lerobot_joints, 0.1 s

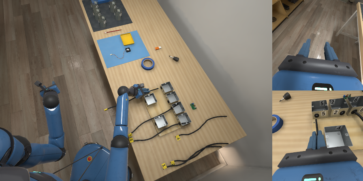R joints -30 41 54 -53 -75 -113, 734 -40 63, 65 -51 -56, -57 -82 8, 7. L joints 29 -5 141 -29 -87 -156, 378 506 162, 35 74 -57, 91 -42 0, 48. Torso joints 586. Base. Camera 278 -146 1048, 38 17 -91, 51 -86 6
{"right_j1.pos": -29.7, "right_j2.pos": 41.0, "right_j3.pos": 53.6, "right_j4.pos": -52.7, "right_j5.pos": -74.6, "right_j6.pos": -112.5, "right_grip.pos": 7, "left_j1.pos": 29.4, "left_j2.pos": -4.8, "left_j3.pos": 141.1, "left_j4.pos": -28.6, "left_j5.pos": -87.2, "left_j6.pos": -156.1, "left_grip.pos": 51, "t1.pos": 585.9, "forward.pos": 0.0, "left.pos": 0.0, "turn_left.pos": 0.0}

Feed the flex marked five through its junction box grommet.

{"right_j1.pos": -29.4, "right_j2.pos": 41.8, "right_j3.pos": 52.3, "right_j4.pos": -53.0, "right_j5.pos": -74.5, "right_j6.pos": -111.6, "right_grip.pos": 0, "left_j1.pos": 29.4, "left_j2.pos": -4.8, "left_j3.pos": 141.1, "left_j4.pos": -28.6, "left_j5.pos": -87.2, "left_j6.pos": -156.1, "left_grip.pos": 51, "t1.pos": 585.9, "forward.pos": 0.2, "left.pos": -0.2, "turn_left.pos": 0.0}
